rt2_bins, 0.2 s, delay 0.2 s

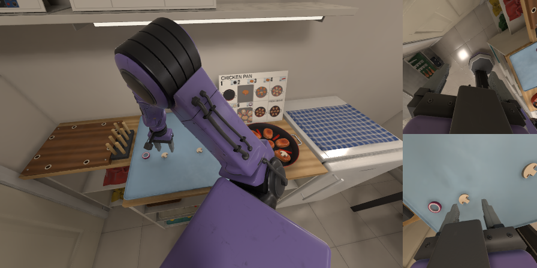R 461 -272 70, -1 -1 -100, -86 -51 1, 55. L 492 320 405, 0 0 -100, 0 -100 0, 94. Base. Head -54 49. Camera 96 -63 611, 39 -54 -75, -81 -58 0

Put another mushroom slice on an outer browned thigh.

0 128 128 127 128 128 128 107 128 128 128 128 128 128 0 128 128 128 128 128
